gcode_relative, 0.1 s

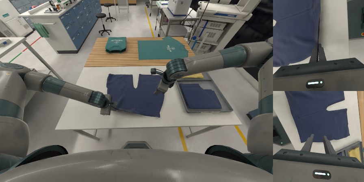R 496 -143 1025, 26 10 -96, 88 -43 19, 43. L 427 174 864, 21 -14 -97, -98 1 -21, 4. Base. Head 0 54. Camera 128 0 1535, 58 0 -82, 0 -100 0

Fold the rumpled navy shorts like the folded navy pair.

T1 G91 G1 X15.9 Y8.1 Z7.8 A0.4 B-0.6 C-3.2 S42.9
T2 G91 G1 X0.0 Y0.0 Z0.0 A0.0 B0.0 C0.0 S5.5
